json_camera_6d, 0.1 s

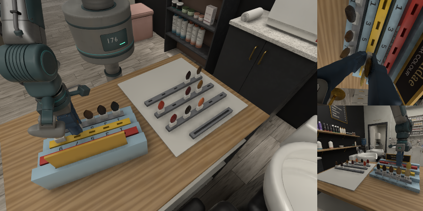R -262 76 513, -2 64 76, 37 71 -59, 11. Base. Camera 551, 2 -65 -76
{"arm": {"position": [-0.262, 0.076, 0.513], "rotation": [0.927, -0.277, 0.252, 0.374, 0.713, -0.593], "gripper": 0.011}, "base": [0.000, 0.000, 0.000]}

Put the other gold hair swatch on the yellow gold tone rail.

{"arm": {"position": [-0.271, 0.086, 0.513], "rotation": [0.932, -0.263, 0.250, 0.362, 0.711, -0.603], "gripper": 0.008}, "base": [0.000, 0.000, 0.000]}
